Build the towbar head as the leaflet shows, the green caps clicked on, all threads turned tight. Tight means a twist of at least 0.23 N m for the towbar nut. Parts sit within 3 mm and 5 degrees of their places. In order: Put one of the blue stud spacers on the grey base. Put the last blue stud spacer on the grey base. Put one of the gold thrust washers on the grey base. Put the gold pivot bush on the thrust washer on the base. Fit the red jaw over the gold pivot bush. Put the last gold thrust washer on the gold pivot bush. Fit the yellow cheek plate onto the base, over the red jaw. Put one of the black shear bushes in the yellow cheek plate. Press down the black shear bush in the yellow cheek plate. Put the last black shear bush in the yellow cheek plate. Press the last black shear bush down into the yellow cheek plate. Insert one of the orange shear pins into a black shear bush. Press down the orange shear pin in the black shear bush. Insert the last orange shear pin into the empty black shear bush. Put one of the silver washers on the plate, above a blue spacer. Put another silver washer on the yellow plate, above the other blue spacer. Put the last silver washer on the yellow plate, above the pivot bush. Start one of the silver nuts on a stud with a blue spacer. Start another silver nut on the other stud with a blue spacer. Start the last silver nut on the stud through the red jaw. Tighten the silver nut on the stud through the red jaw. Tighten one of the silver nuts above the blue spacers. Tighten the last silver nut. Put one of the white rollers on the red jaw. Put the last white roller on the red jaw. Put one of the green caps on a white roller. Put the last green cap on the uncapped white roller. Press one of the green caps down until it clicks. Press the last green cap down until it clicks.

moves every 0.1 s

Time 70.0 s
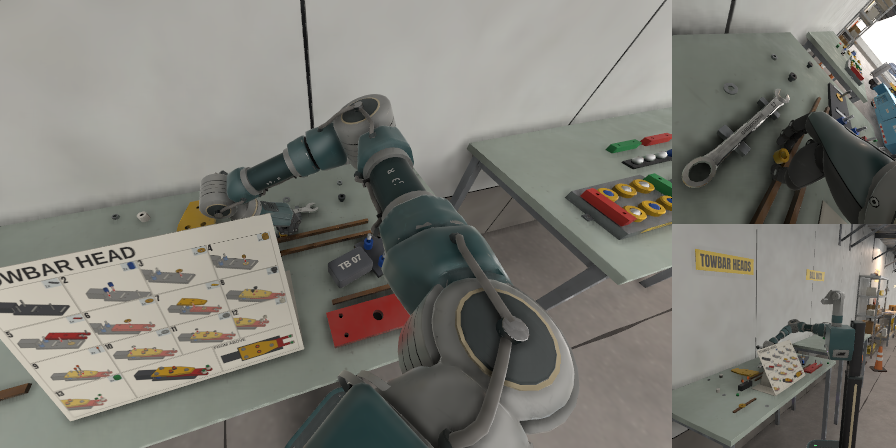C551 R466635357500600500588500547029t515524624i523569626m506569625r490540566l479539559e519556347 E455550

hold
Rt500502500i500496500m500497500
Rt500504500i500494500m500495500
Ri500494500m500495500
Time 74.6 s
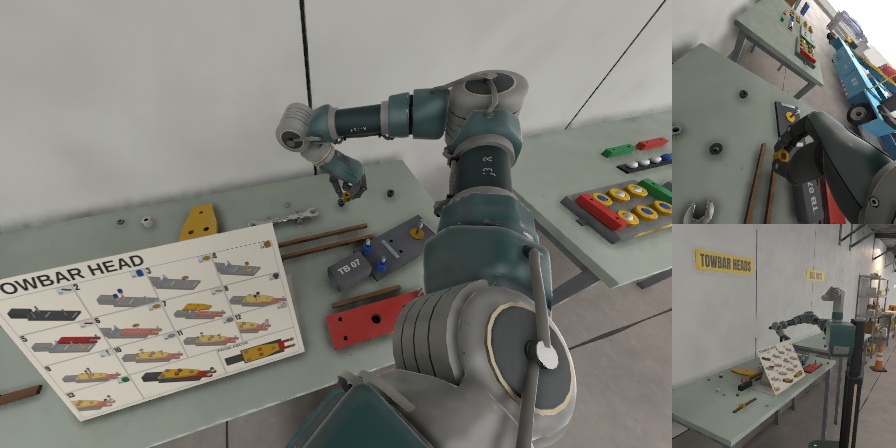C551 R512611370500600500600500504011t516532624i523556625m506561625r490543556l478541551e561547342 E455550

R500476499e500478500
R500478499t500514496e500479500
R500478498e500480500
R500479498e500480500
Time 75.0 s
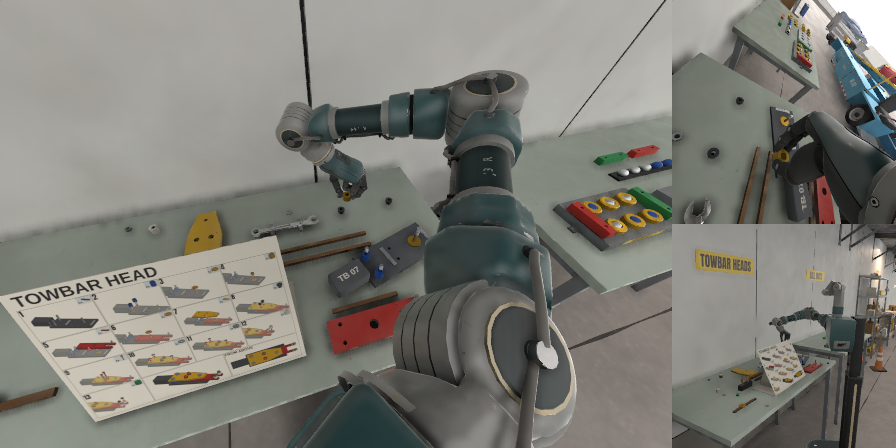C551 R512610370500600500600500504011t515532624i523556625m506560625r490543556l478541551e561546342 E455550

R500479498e500480500
R500480499e500481500
R500480499e500482500
R500482499e500483500
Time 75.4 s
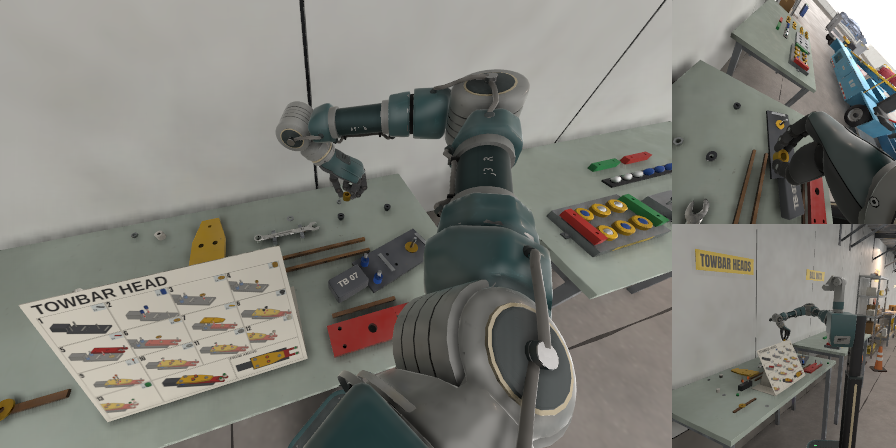C551 R512610370500600500600500504011t515532624i523556625m506560625r490543556l478541551e561546342 E455550

R499482498e500483500
R499482498e500483500
R500483498e500484500
R500483498e501484500
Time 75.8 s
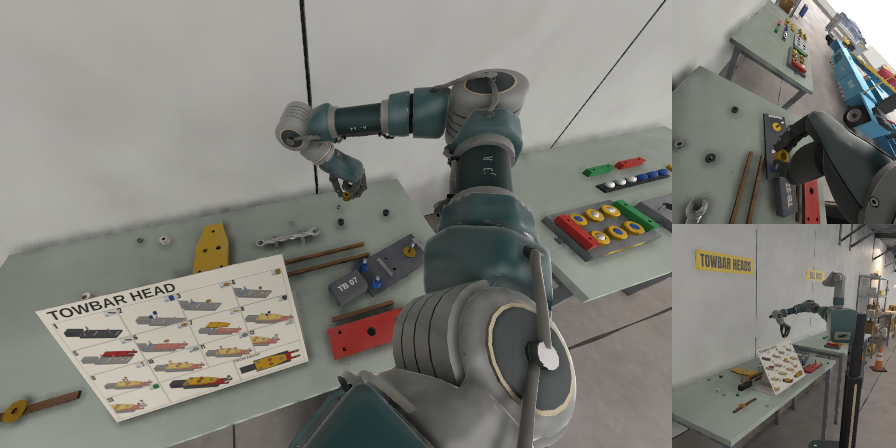C551 R512610370500600500600500504011t515532624i523556625m506560625r490543556l478541551e561546342 E455550

R500480498e501482500
R500479498e500480500
R500480498e500481500
R500481498e500482500
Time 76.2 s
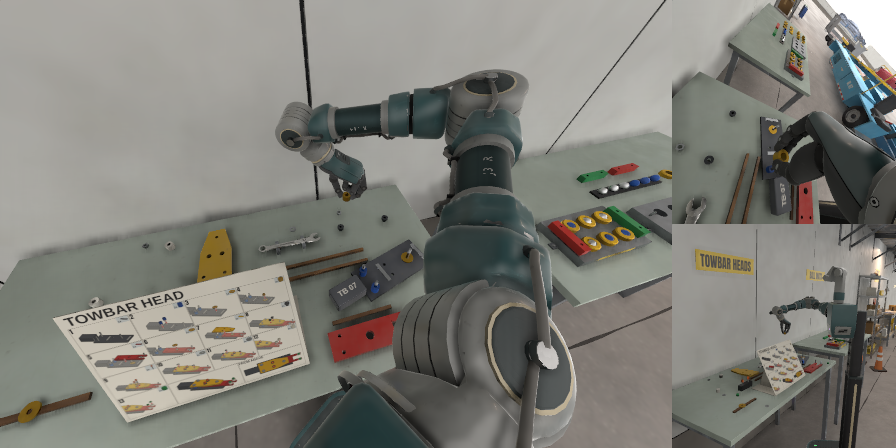C551 R512610370500600500600500504011t515532624i523556625m506560625r490543556l478541551e561546342 E455550

R500481499e500482500
R500482499e500483500
R500485498e500484500
R500491498e500487501
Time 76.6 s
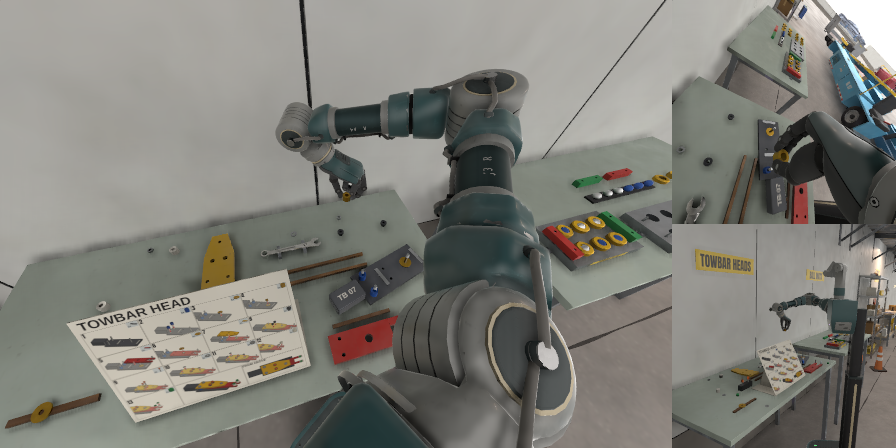C551 R512611370500600500600500504011t515532624i523556625m506560625r490543556l478541551e561546342 E455550

R500496498
hold
hold
hold
hold
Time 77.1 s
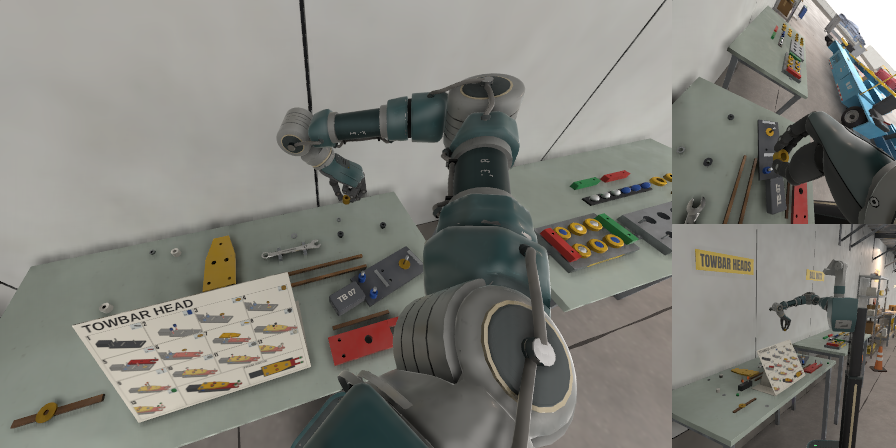C551 R512613370500600500600500504011t515532624i523556625m506560625r490543556l478541551e560546342 E455550

B500502497
B502507485
B506515467
B510523450
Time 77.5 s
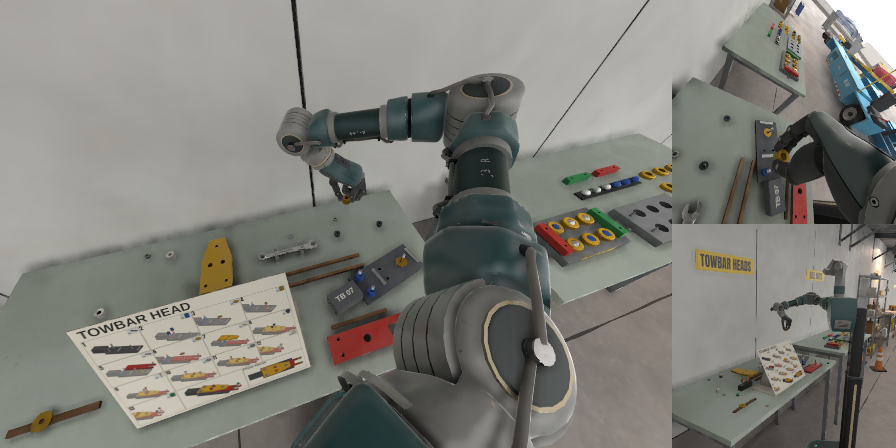C551 R511613370500600500600500504011t515532624i523556625m506560625r490543556l478541551e560546342 E455550

B512528440
B512529438
B510526444
B508519458
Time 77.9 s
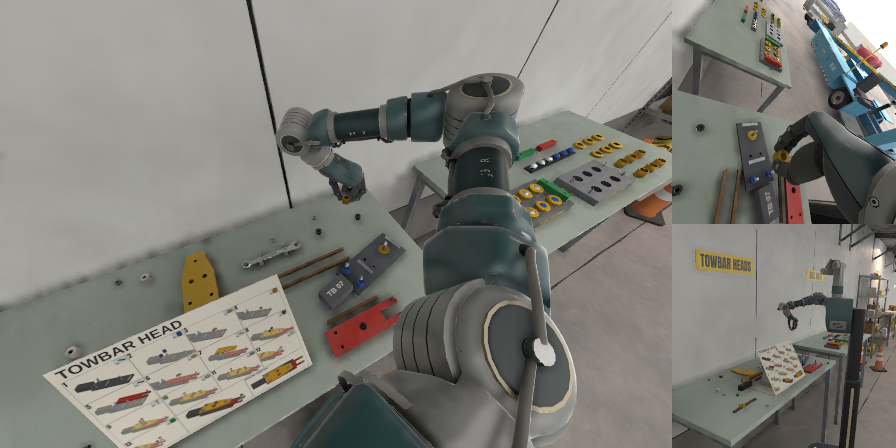C551 R512613370500600500600500504011t515532624i523556625m506560625r490543556l478541551e561546343 E455550

B504510476
hold
hold
hold
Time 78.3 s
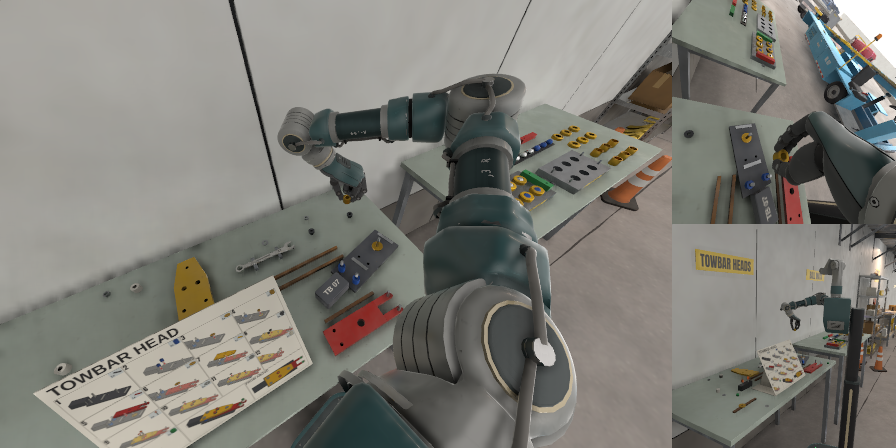C551 R512613371500600500600500504011t515532624i523556625m506560625r490543556l478541551e561547342 E455550

hold
R498498497500500500500
hold
R500499498i499495498m500490495
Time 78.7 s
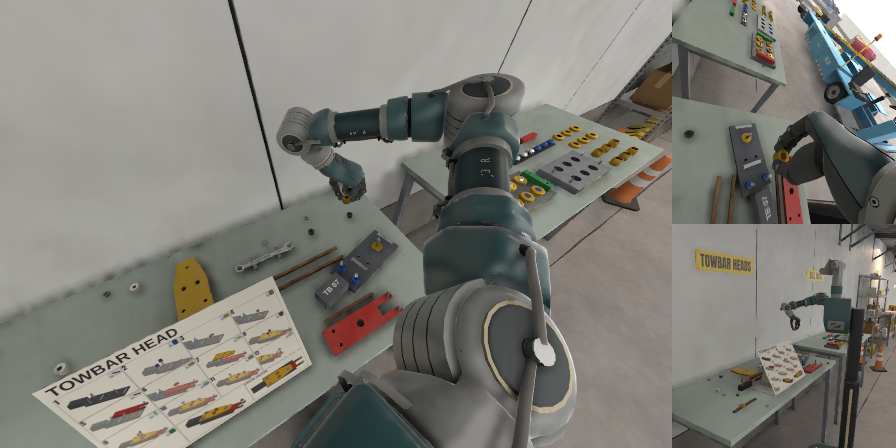C551 R512613370500600500600500504011t515532624i523556625m506560625r490543556l478541551e560546342 E455550

hold
hold
hold
R510512501500502500500
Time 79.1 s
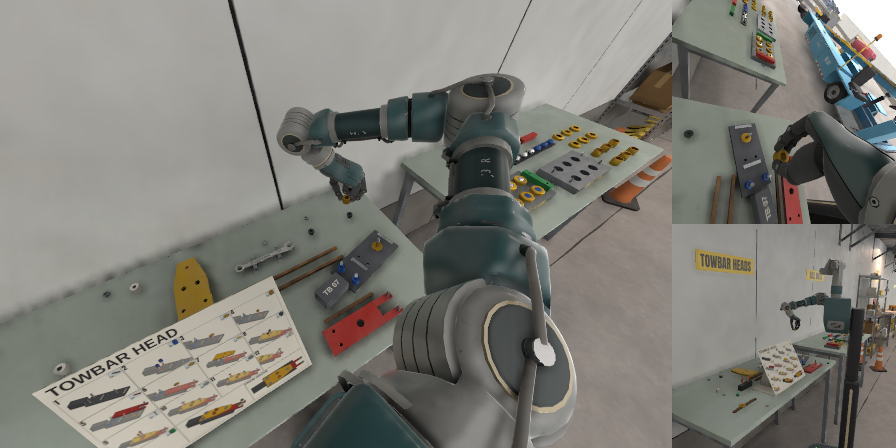C551 R512613370500600500600500504011t515531624i523556625m506560625r490543556l478541551e561546342 E455550

R520526504500505500500
R529537507499507499500
R532541508499508499500t501516494
R534543508500508499500t501517494i499494498
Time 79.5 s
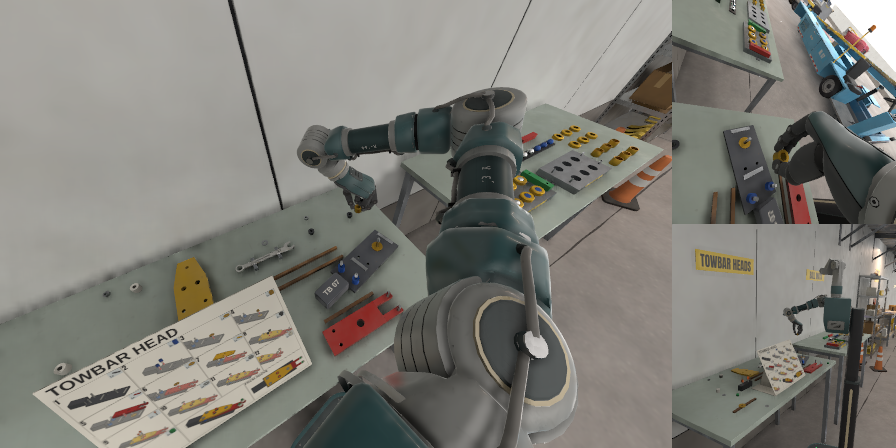C551 R522627374501600498600499495011t515531624i523556625m506560625r490543556l478541551e565552341 E455550

R533543507500508499500t501519493i499493498m499489495
R531544507500508500500t501521493i498492497m499488494
R529546507500508500500m499487494
R526547506500508499500
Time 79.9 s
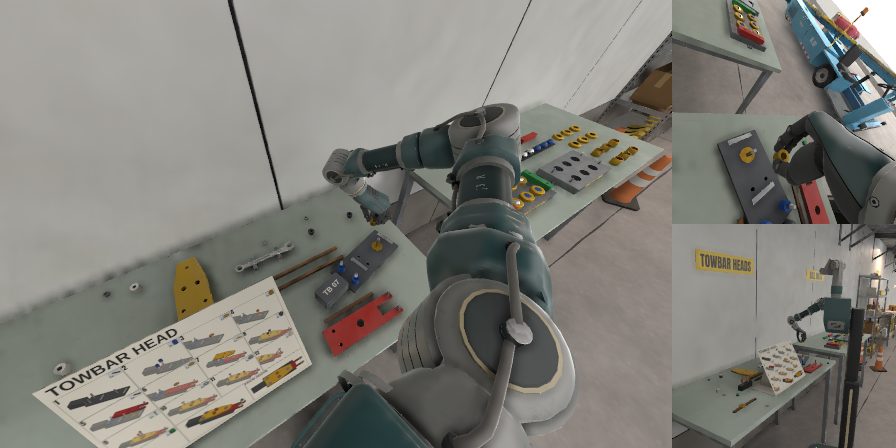C551 R535647378501600498599498483010t515532624i523555625m506560625r490543556l478541551e566557341 E455550

R521547505499508499500
R514541502500506500500
R507531500500504500500
R502516499
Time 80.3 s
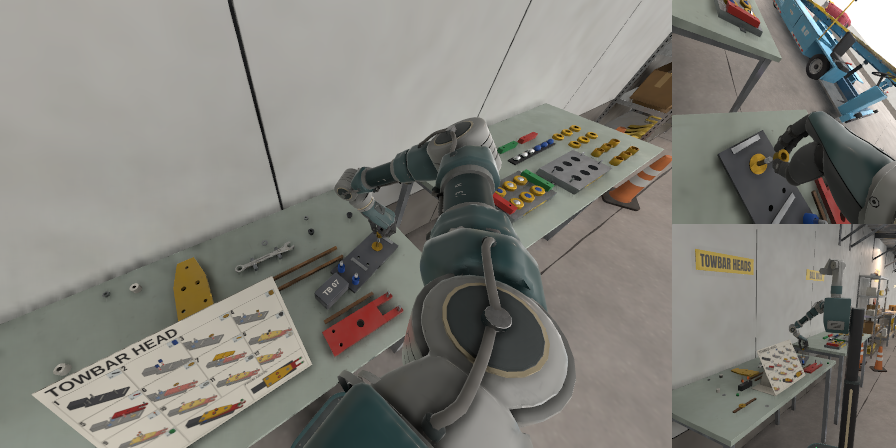C551 R542665379502600496597497474010t515532624i523555625m506560625r490543556l478541551e560564342 E455550

R500505498
R500499498t501517494i499494498m500489495l500501499
Rt500514496i499496499m500490496
hold
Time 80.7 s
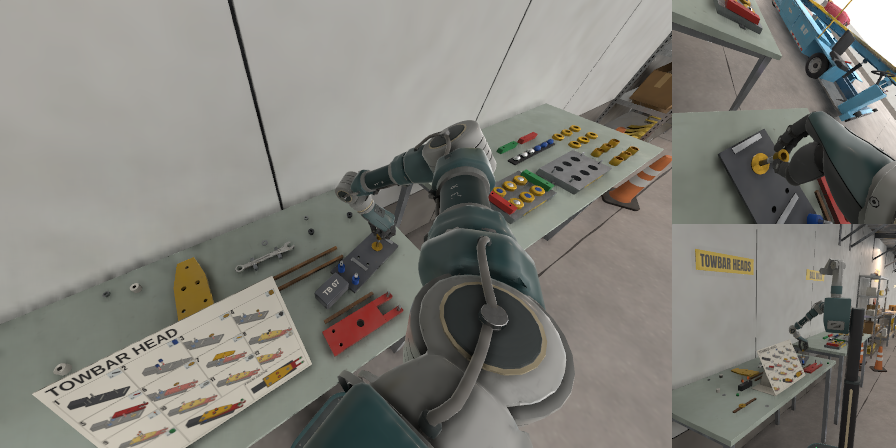C551 R542666379502600496596497474011t515532624i524556625m506560625r490543556l478542551e559565343 E455550

Ri499495498
hold
hold
R500501500501500500500
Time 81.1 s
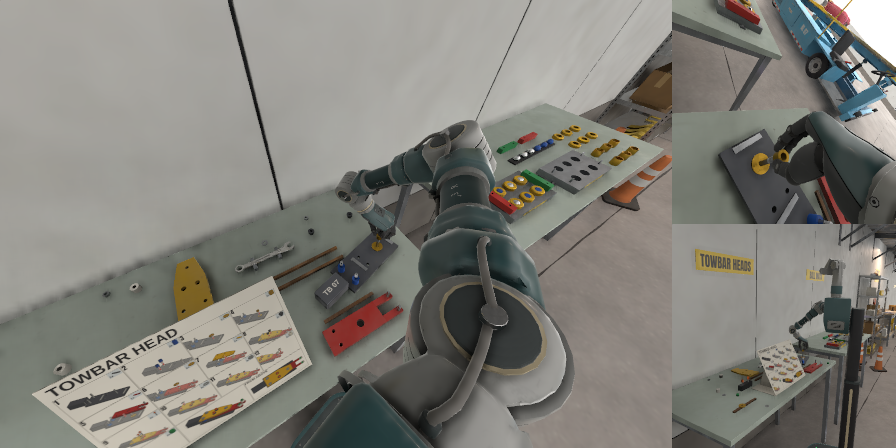C551 R542666379502600496596497474011t515532624i524555625m506560625r490543556l478542551e559565343 E455550

R500503501502500501500
R500504500
R500503499
hold
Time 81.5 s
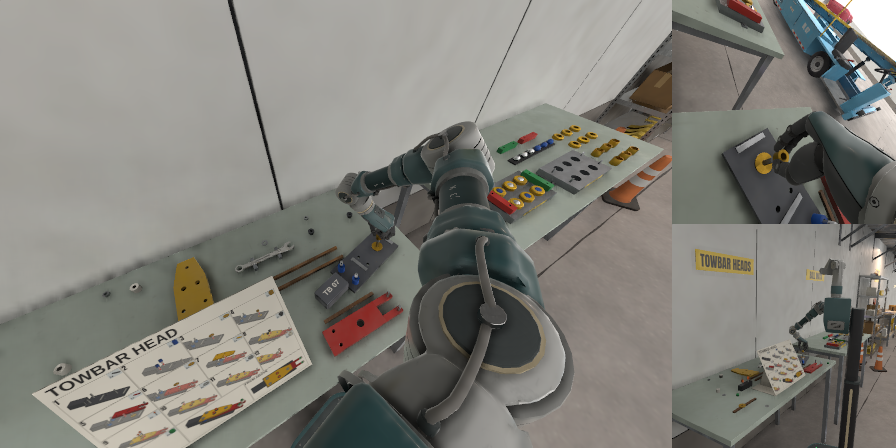C551 R542668380501600498596498474011t515532624i524555625m506560625r490543556l478542551e559566343 E455550

R500501498
R500502498
R500503498
R500508499
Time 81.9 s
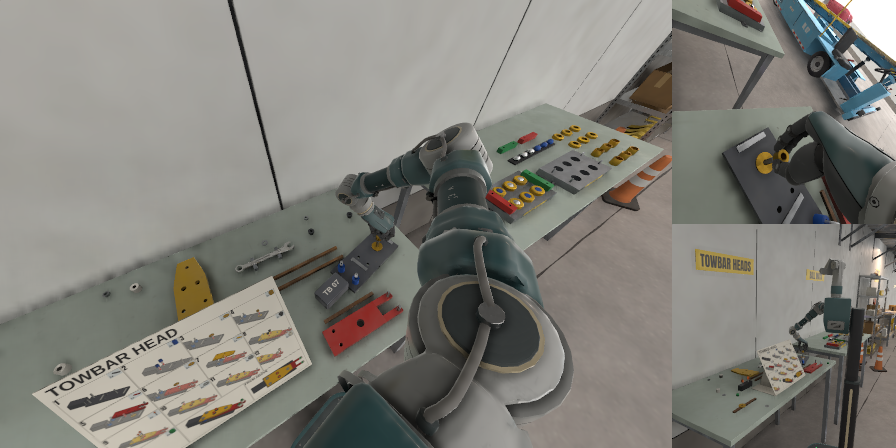C551 R542669380501600498596498474011t515532624i524555625m506560625r490543556l478542551e558566343 E455550

R500513499
R500515498
R500515498
R500516498
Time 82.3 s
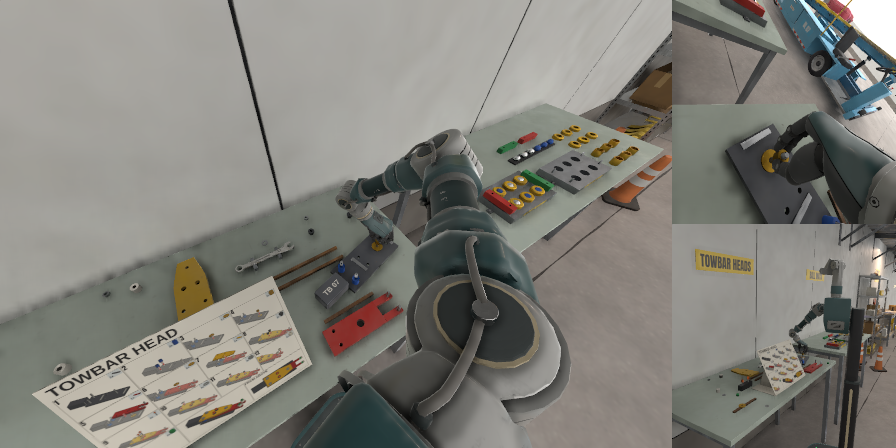C551 R542675380501600498596498474011t515532624i524555625m506560625r490543556l478542551e555570343 E455550

R500515498
R500510498
R500505499
R500502499
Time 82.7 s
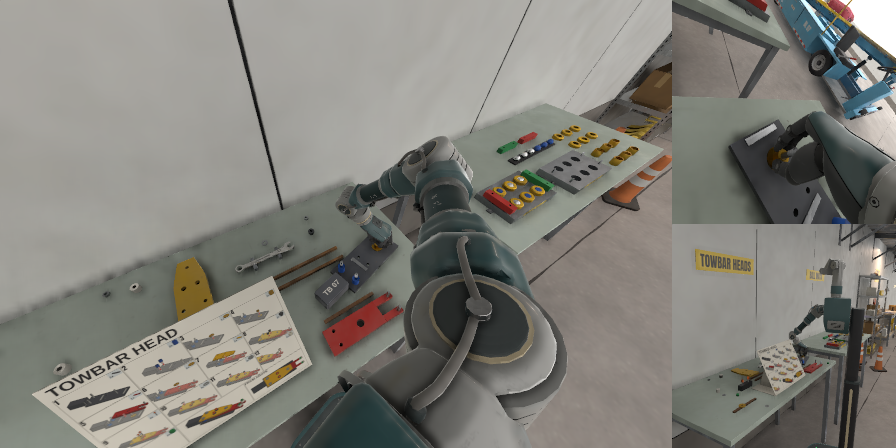C551 R542680380501600498596498474011t515532624i524555625m506560625r490543556l478542551e552573343 E455550

hold
Rt500517494i498495498m500489494
Rt501519493i498493497m500488494
Rt501521492m500487493
Rm500487494
